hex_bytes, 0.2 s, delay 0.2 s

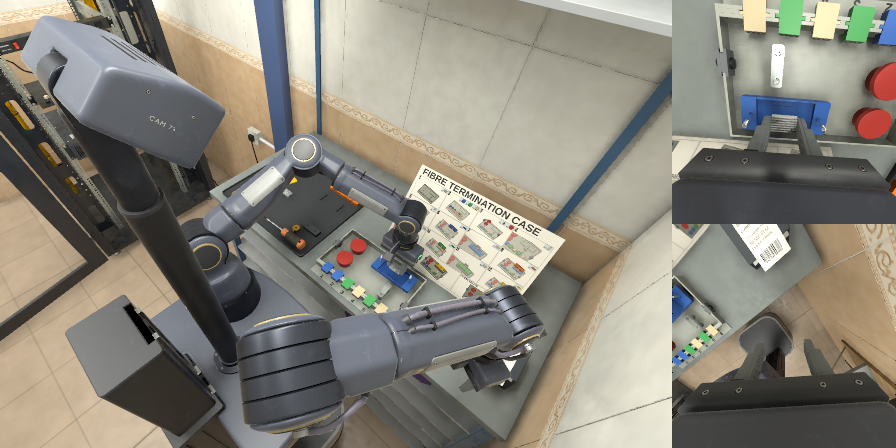R 246 649 203, 0 100 1, 28 1 -96, 56. L 203 843 560, 0 100 0, -74 0 68, 35. Base. Camera 902, 2 76 65, 100 -2 0

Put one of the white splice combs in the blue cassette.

8008008008008008007E2801805804800800800B87800800800
